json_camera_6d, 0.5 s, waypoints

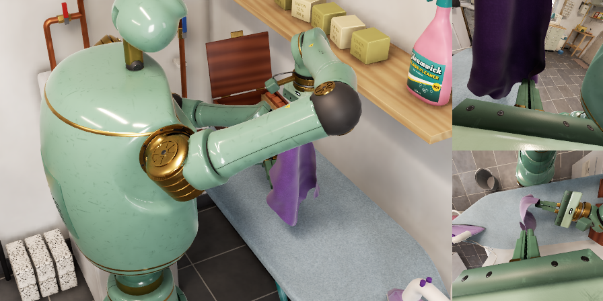R 175 -43 1483, -2 83 56, -52 -49 70, 2. L 121 80 1599, 13 81 -58, -99 8 -11, 2. Base. Camera 2016, -1 -82 -58
{"right": {"position": [0.175, -0.043, 1.483], "rotation": [-0.854, 0.276, -0.442, -0.521, -0.487, 0.701], "gripper": 0.002}, "left": {"position": [0.121, 0.080, 1.599], "rotation": [0.041, -0.585, -0.810, -0.991, 0.082, -0.109], "gripper": 0.002}, "base": [0.000, 0.000, 0.000]}

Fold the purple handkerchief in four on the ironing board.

{"right": {"position": [0.167, -0.034, 1.482], "rotation": [-0.958, 0.109, -0.266, -0.281, -0.555, 0.783], "gripper": 0.004}, "left": {"position": [0.108, 0.056, 1.609], "rotation": [0.094, -0.430, -0.898, -0.980, 0.119, -0.159], "gripper": 0.000}, "base": [0.000, 0.000, 0.000]}
